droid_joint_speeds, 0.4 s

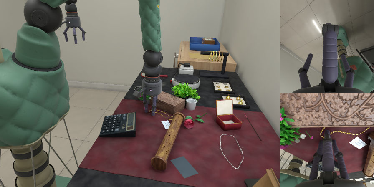R joints 67 17 37 100 -47 10 -22, 193 -529 15, 0 0 -100, 0 -100 0, 31. L joints -20 41 10 88 -25 50 38, 544 -2 234, 0 0 -100, 0 -100 0, 102. Torso joints 267. Camera -617 -648 477, 89 19 -42, 21 -98 0

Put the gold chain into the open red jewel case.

[0.00, 0.02, 0.01, -0.03, -0.01, 0.00, 0.01, 0.69, 0.00, 0.00, 0.00, -0.01, 0.00, 0.00, 0.00, 0.00, 0.000]
